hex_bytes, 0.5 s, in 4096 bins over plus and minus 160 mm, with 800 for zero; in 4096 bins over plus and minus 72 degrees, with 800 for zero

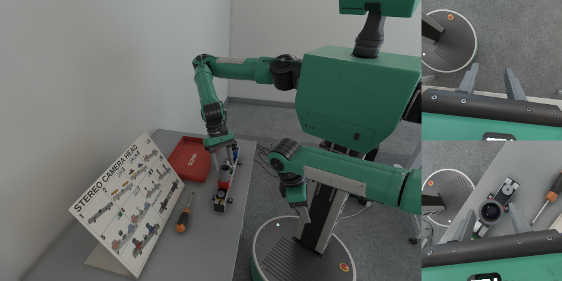R 48 580 732, 21 90 -39, -87 -1 -50, 59. L 277 559 483, 40 91 -12, -28 0 -96, 45. Base. Camera 744, 0 54 84, 100 1 0

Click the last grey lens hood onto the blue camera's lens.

3F095E60978F8578DD7738017FA7FE800800800978800800800
